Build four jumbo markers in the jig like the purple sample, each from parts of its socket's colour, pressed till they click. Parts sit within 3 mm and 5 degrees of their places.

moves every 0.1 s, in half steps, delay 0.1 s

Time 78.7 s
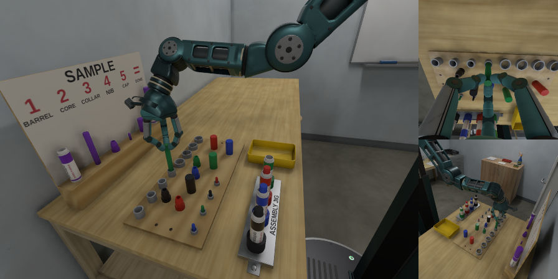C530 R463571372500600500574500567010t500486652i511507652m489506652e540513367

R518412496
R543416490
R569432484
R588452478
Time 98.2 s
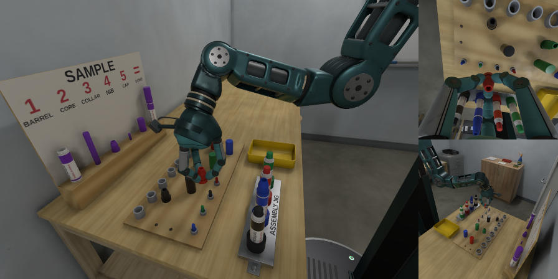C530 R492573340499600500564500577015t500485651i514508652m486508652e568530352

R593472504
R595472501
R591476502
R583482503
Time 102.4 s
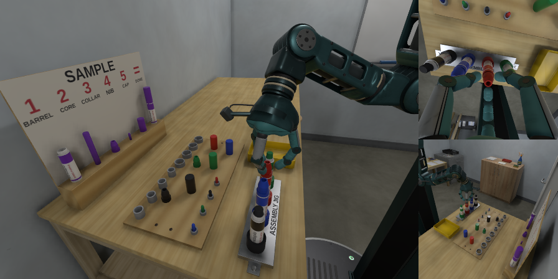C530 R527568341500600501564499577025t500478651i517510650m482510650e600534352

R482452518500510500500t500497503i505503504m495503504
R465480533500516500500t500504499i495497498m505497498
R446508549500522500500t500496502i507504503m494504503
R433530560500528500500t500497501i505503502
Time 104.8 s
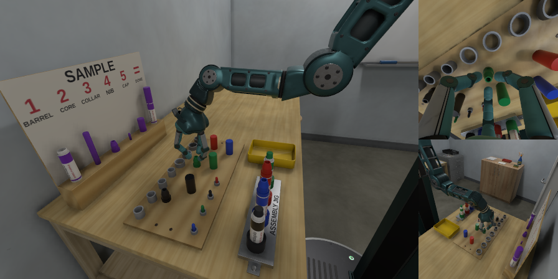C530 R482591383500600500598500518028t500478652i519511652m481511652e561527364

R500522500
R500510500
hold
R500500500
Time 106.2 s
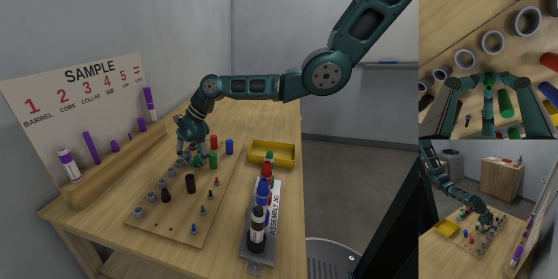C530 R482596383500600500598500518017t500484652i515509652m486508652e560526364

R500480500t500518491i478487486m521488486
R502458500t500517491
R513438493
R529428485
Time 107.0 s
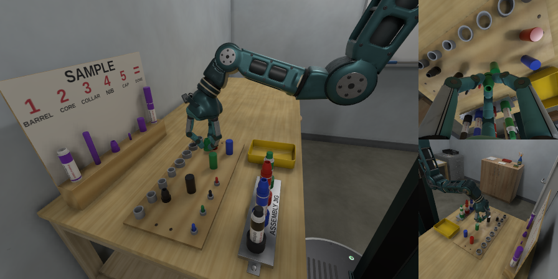C530 R494576376499600500598501518015t500484652i514508652m486508651e571531360

R588466452m529483478
R588470452
R588474454
R586474452
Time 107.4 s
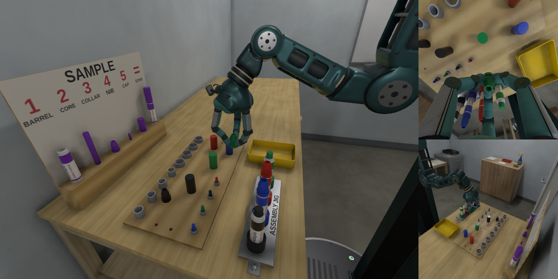C530 R513568366499600500598501518015t500485651i514508651m487508651e588534354

R582478454
R575486461
R556500471
R533512483t500521488i473484481m527485481
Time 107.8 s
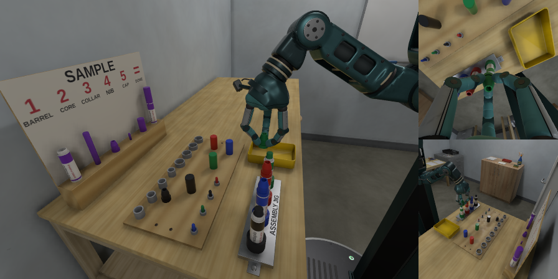C530 R530564357499600500598501518015t500485651i514508651m487508651e605534350

R513512493t500516491i478487486m521488486
hold
Ri478487486
Rt500517491
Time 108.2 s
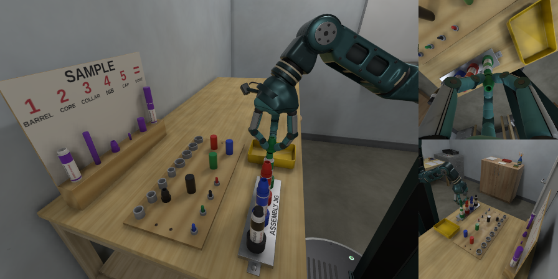C530 R533566356500600500598500518015t500484651i514508652m486508651e611533349

hold
hold
R498504500
R496510500
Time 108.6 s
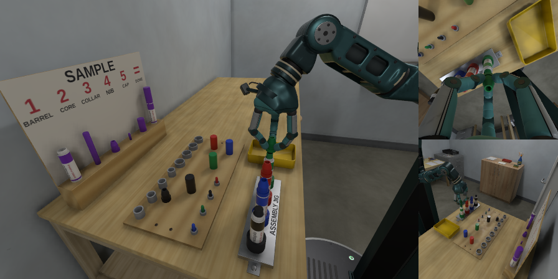C530 R533566356500600500598500518015t500484651i514508652m486508651e611533349

R498518500
R500524498
R500522498
R502518500
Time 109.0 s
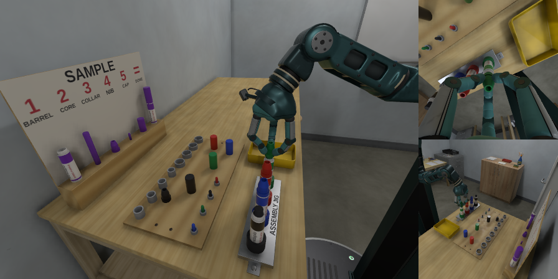C530 R532570355500600500598500518015t500484651i514508652m486508651e612533349

R502514500
R500512500
R500514500
R502516500
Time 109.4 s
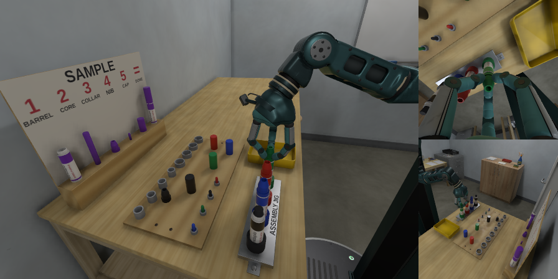C530 R532573355500600500598500518015t500484651i514508652m486508651e613532349

R502520500t500518490i477486485m522487485
R502526500t500521488i474484482m525485483
Rt500523487i472484479m527484480
Rt500524486i471483478m529484479
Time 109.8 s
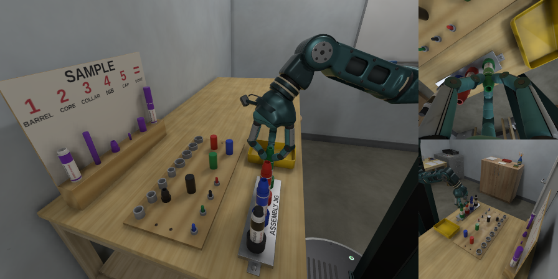C530 R533574355499600500598501518014t500485651i514508651m487507651e613532349

R502524500
hold
R502522500t500518490i477487485m522487485
R502512500t500506497i492495496m508495496
R502502500t500499500i501500500m499500500
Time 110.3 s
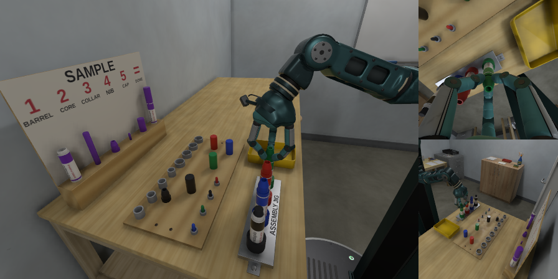C530 R533574355499600500598501517014t500484651i514508651m487508651e613532349

R502500500t500499500i501501500
Rt500499500i501500500m499501500
Rt500498500i501500500m499501500
Rt500494500i504502500m495503500
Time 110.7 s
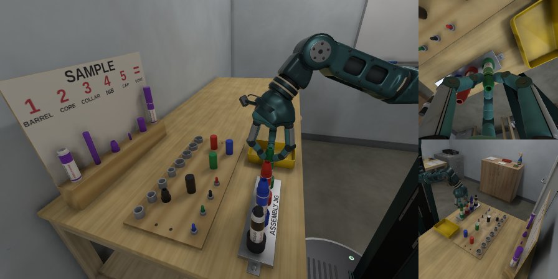C530 R533573355500600500598500518020t500482652i516509652m485509651e613533349

Rt500493500i506504500m494503500
Rt500493501m495503501
Rt500497501i503502501m497502501
Rm498501501
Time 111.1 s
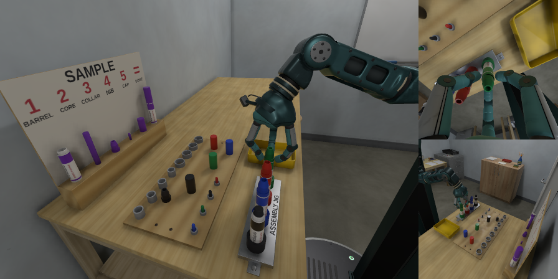C530 R533574355500600500598500518033t500474652i522512652m479512652e613532349

R500496500t500503500i499499501m501499501
R500480500t500504499i497498499m503498499
R498460500t500512496i486492494m514492494
R496448500t500503499i496498499m503498499
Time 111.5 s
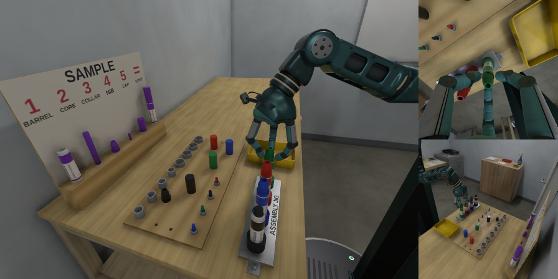C530 R533571355500600500598500518029t500477652i520512652m481511652e613533349

R490446499500498500500t500509497i489493495m511494495
R472464497500494500500t500495502i506503503m494504503
R451486492500490498500
R429508490500486498500
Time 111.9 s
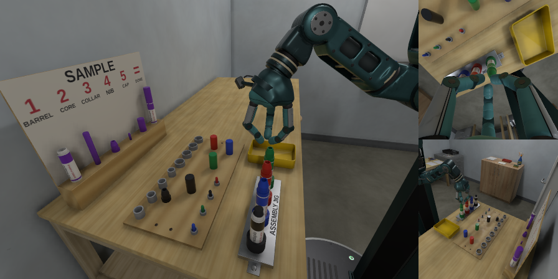C530 R529562355500600500598500521017t500482651i514508650m486508650e606534350

R413524490500484500500
R407534488500482500500
R407536488500480502500
R407536488500480502500
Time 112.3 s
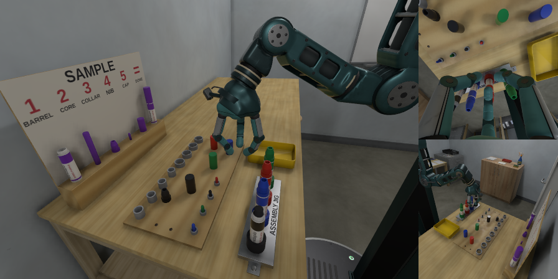C530 R510567352501600500594499533028t500478652i519511652m481511652e589534352

R407538488500482502500
R407538488500482502500
R409538488498482502500
R407538490498482502500
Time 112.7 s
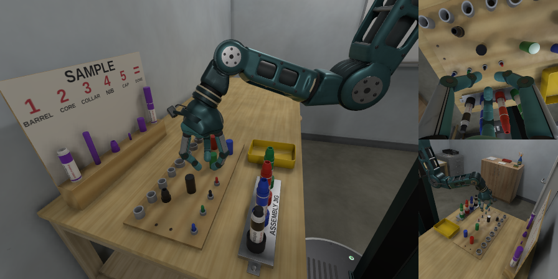C530 R490575350501600500589499546028t500478652i519511652m481511652e571531353

R407538490500482502500
R413536490500482502500
R423532489500484502500
R441524493500488502500
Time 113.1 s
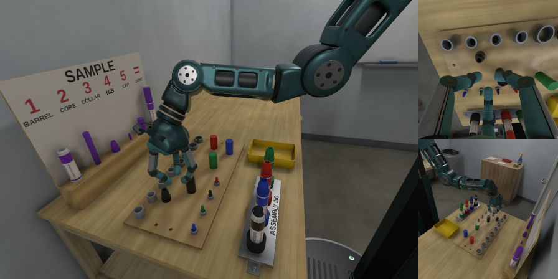C530 R470583347501600500582499557028t500478652i519511652m481511652e552523354

R461516495500492502500
R482508500
hold
hold
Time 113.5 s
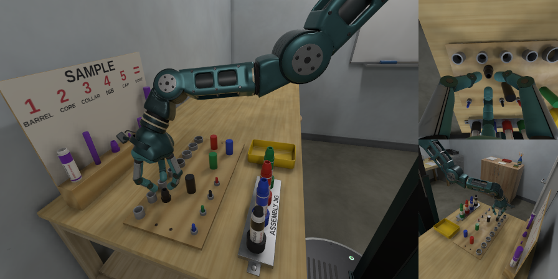C530 R463586347501600500579499562028t500478652i519511652m481511652e541516354

hold
R500512500
R498526500
R498536500
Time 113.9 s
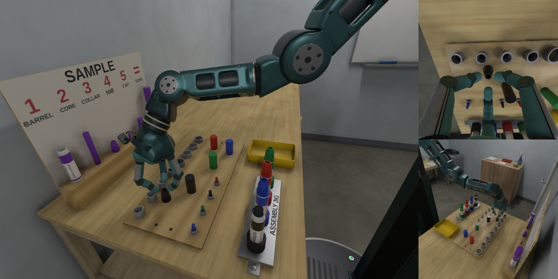C530 R463588347500600500579500561028t500478652i519511652m481511652e541516354

R500538500
R500532500
R500522500
R500510500
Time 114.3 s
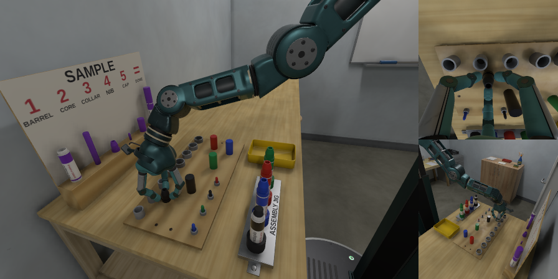C530 R463595347500600500579499561028t500478652i519511652m481511652e538514354

hold
hold
R500500500
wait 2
Rt500502500i498499500m502499500
Rt500504500i496498500m503498500
Rt500504500
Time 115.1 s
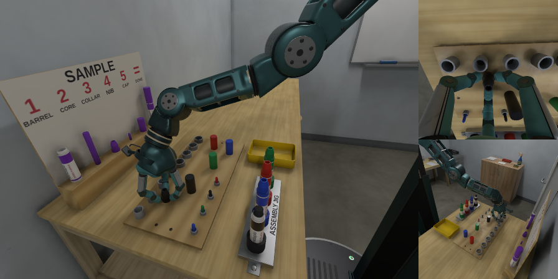C530 R463596347500600500579500561027t500478652i519511652m481511652e538513354

Rt500504500i496498500m504498500
Rt500504500i496498500m504498500
Rt500499500i499500500m501499500
Rt500509496i488493494m511494494
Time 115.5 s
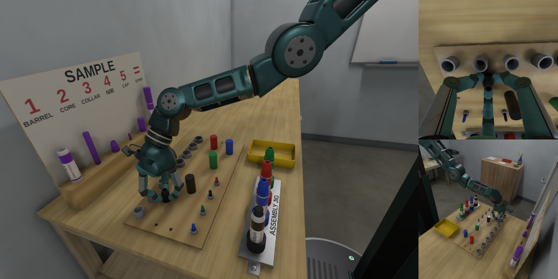C530 R463596347500600500579500561020t500482653i516509653m484509653e538513354

Rt500519490i477486484m523487485
R500498500t500526485i469482476m530482477
R504480498t500524485
R509458493498498500500
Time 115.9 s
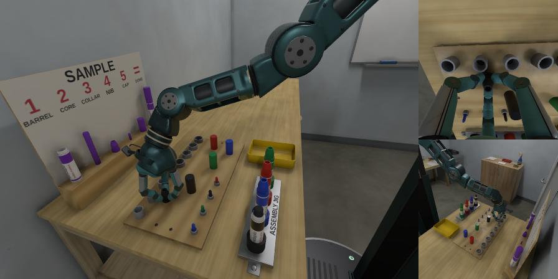C530 R463596347500600500579500561015t500484652i513508651m486508651e538513354

R526442482t500523486
R546436472500498500500
R565440460
R574446451500498500500
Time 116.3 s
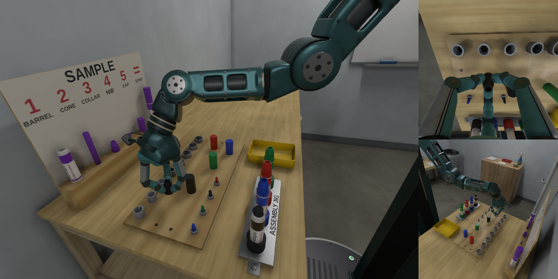C530 R468585343500600500578501562015t500485651i513508651m486508651e548521353

R580454449500496498500
R583462446
R585466444500498498500
R585468444500496498500
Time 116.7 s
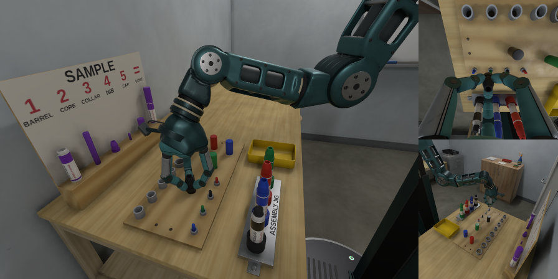C530 R485574332499600500577501564015t500485651i513508651m486508651e564529349

R583468444
R583470444500496498500
R581474446
R574480453500498500500
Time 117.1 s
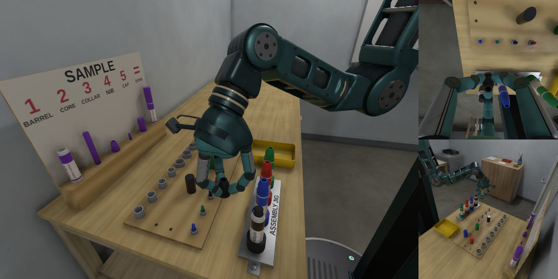C530 R504567320500600500575500566015t500485651i513508651m486508651e577533347

R555496465
R534510477500498498500
R517510488
hold
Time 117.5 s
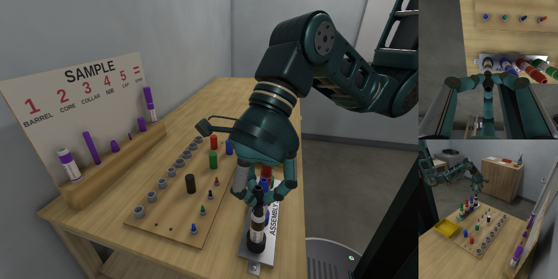C530 R516565312499600500574500567015t500485651i513508651m486508651e585534348

hold
hold
hold
R498504500
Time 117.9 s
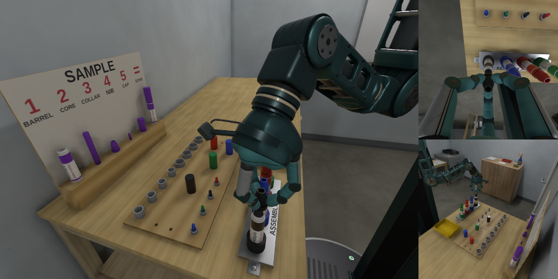C530 R517566312500600500574500567015t500485651i513508651m486508651e586534348

R498510502
R498518502
R500524500
R500522500
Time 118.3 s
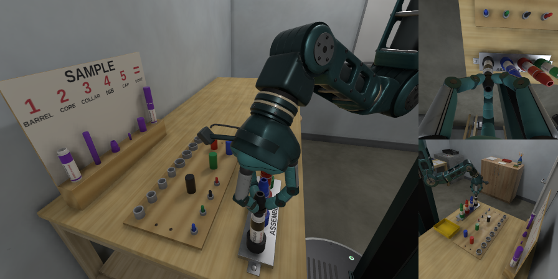C530 R516569312500600500574500567015t500485651i513508651m486508651e586534348

R500518500
R500514500
R500512500
R500512500
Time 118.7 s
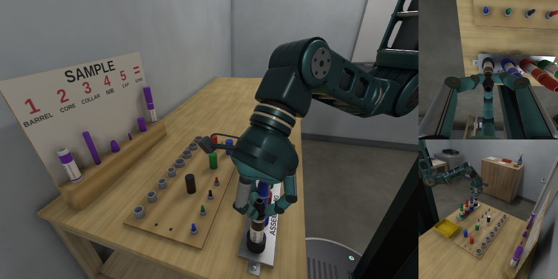C530 R516573312500600500574500567015t500485651i513508651m486508651e587534349

R502516500
R502520502
R502526502
hold
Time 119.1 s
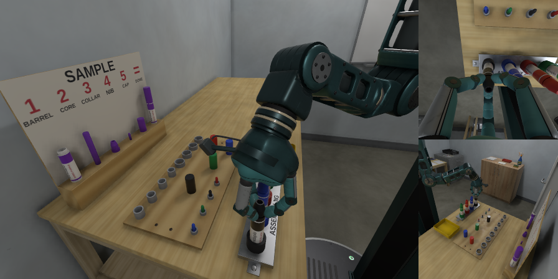C530 R516574312499600500574501567014t500485651i513507651m487508651e588534349

hold
R500516500t500518490i478487485m522487485
R500508500t500506497i492495496m508495496
R500506500t500499500i501500500m499500500
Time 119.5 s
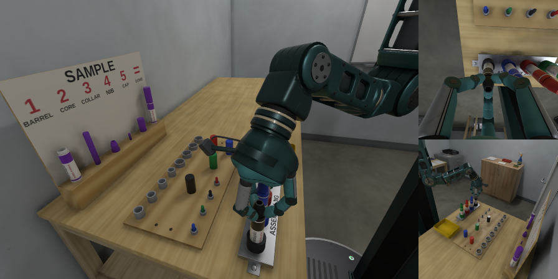C530 R516574312500600500574500567014t500484651i513507651m487508651e588534349

Rt500499500
Rt500498500i501500500m499500500
Rt500498500i501501500m499501500
Rt500494500i505503500m495503500
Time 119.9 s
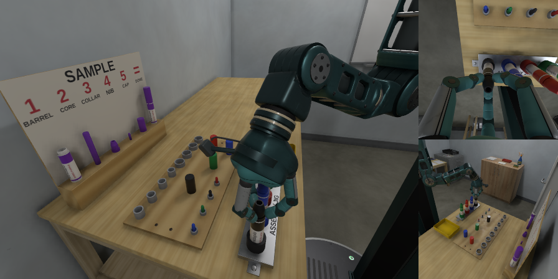C530 R516574312500600500574500567020t500482651i515509651m484509651e588534349

Rt500492501i507504501m493504501
Ri507504501m493504501
Rt500497501i504502501m497502501
R502496500t500502501i498499501m501499501
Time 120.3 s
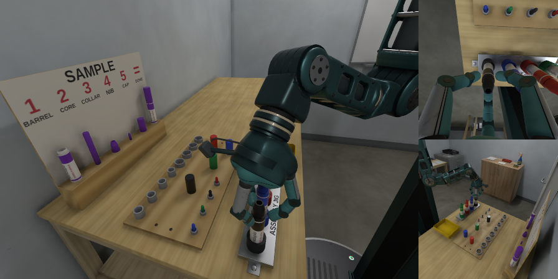C530 R516574312500600500574500567035t500474652i522513652m478513652e588534349

R500480500t500508500i494497500m507496500
R500462500t500505500i496497500m504498500
R498448502t500506500i495497500m505497500
R497448506t500501500i499499500m501500500
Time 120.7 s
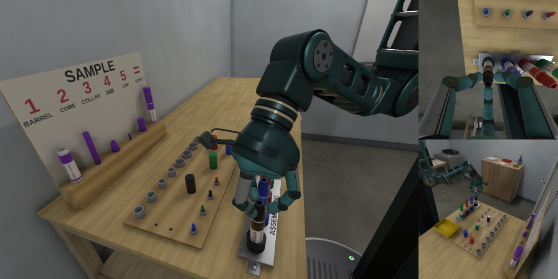C530 R517569312500600500574500567025t500480652i518510652m482510652e587534349

R488466517t500507497i491495496m509495496
R477492532t500502500i498499500m502499500
R468518549t500506498i493496497m507496497
R459536560t500512494i485491491m515491491
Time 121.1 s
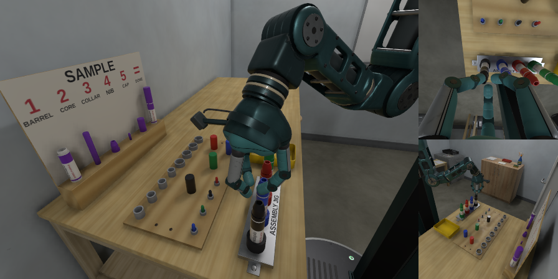C530 R513564317500600500574500567014t500485652i513508651m487508651e583534348

R454548566t500501500i498499500m502499500
R454554568t500494503i506503504m494503504
R456556566t500493504
R456554566
